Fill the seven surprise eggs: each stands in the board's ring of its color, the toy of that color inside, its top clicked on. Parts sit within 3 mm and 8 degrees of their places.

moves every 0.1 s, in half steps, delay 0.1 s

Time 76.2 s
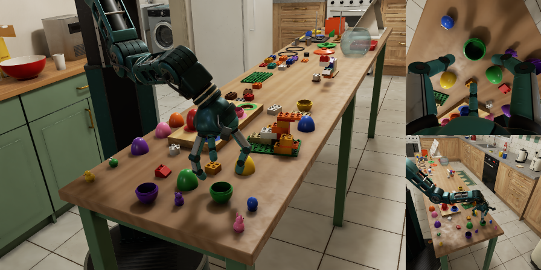C525 R500607430499600501406499534079t500452652i541524652m459524652e448555492

R503500475
R501498492498502498500
R500500500
hold
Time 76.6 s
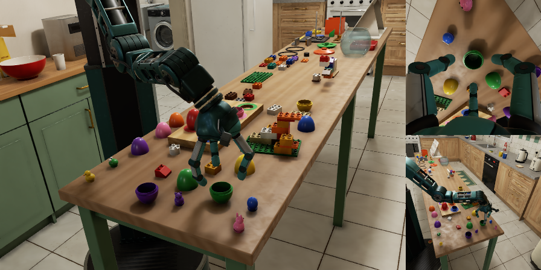C525 R501607425500600500407500537079t500452652i541524652m459524652e449551487

R500504500t500502500i498499500m502499500
R500520500t500505500i496498500m504498500
R500536500
R500544502t500505500i496498500m504498500
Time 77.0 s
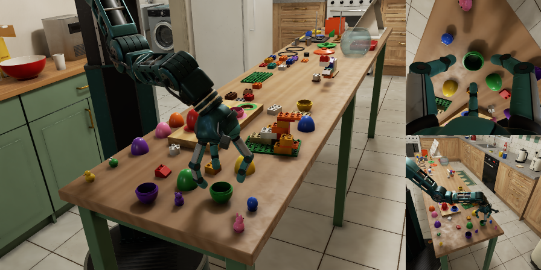C525 R501610425500600500407500537074t500455652i539523652m461523652e449551487

R500540500t500504500i496498500m504498500
R500532500t500504500i496498500m504498500
R500520500t500504500i496498500m504498500
R500510500t500504500i496498500m504497500
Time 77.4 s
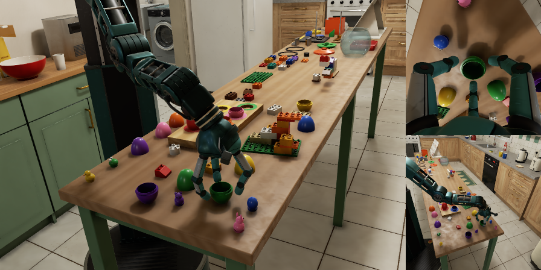C525 R501617425500600500407500537064t500460652i535520652m465520652e450551487

Rt500504500i496498500m504497500
Rt500504500i496498500m504497500
Rt500504500i496498500m504497500
Rt500504500i496498500m504498500
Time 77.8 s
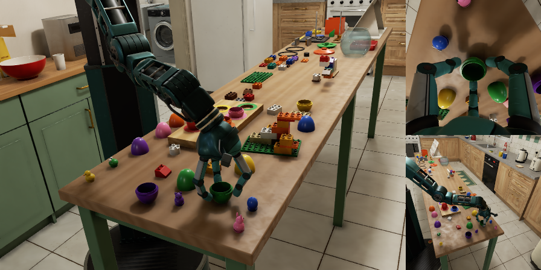C525 R501618425500600500407500537053t500466652i530517652m470517652e450551487

Rt500504500i496498500m504498500
Rt500504500i496498500m504497500
R500498502t500501500i498499499m503498499
R501482508500498500500t500505498i493496497m508496497
R503462520500496500500t500509497i488493495m512493495
